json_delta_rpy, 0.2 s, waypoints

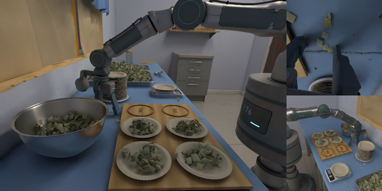R 774 -176 12, 7 -2 -100, 93 -35 7, 76. Base. Camera 617 531 342, -6 -94 -33, -100 5 3

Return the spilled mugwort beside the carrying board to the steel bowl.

{"arm": {"position": {"x": -3.7, "y": 5.2, "z": -0.6}, "rotation": {"roll": 0.3, "pitch": 0.5, "yaw": 4.0}}}
